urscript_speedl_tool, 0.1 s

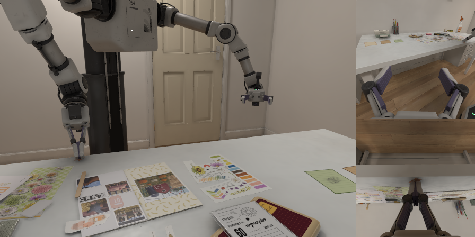R -273 273 646, 22 76 -61, 94 0 34, 0. L 333 213 1057, -26 7 -96, -97 0 26, 96. Camera 291, 0 26 97, 100 0 0

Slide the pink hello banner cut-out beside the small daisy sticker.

speedl(in_tool([0.016, -0.019, -0.008, -0.11, 0.03, -0.05]), a=5) # right
rq_move(255) # right
speedl(in_tool([0.000, 0.003, -0.006, 0.00, 0.00, 0.00]), a=5) # left
rq_move(0) # left
